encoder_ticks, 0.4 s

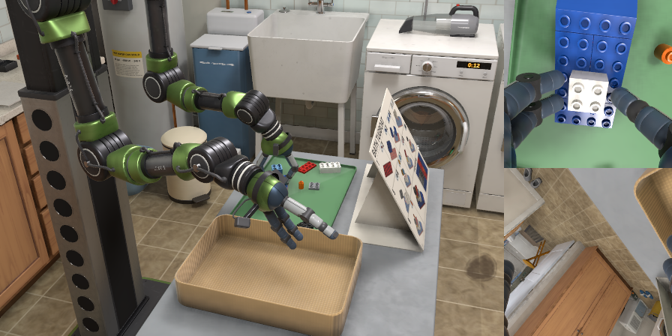R joints 18 6 105 -4 -29 -153, 676 -381 1058, 72 1 -69, -59 53 -60, 126, tips 0 -75 146, 12 74 147, -12 74 147. L joints -19 -9 105 -21 -64 -146, 449 131 853, -4 1 -100, 98 19 -3, 40, tips 0 29 145, 12 -28 146, -12 -28 146. Torso joints 712. Base. Camera 871 -1201 1676, -30 82 -49, 94 33 -3
2250,2118,3239,2006,1717,306,126,0,-75,146,12,74,147,-12,74,147,1832,1946,3248,1810,1318,382,40,0,29,145,12,-28,146,-12,-28,146,712,0,0,2048

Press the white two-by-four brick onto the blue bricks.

2250,2118,3239,2006,1718,306,126,0,-75,146,12,74,147,-12,74,147,1839,1948,3289,1821,1281,359,47,0,35,145,12,-34,146,-12,-34,146,712,0,0,2048
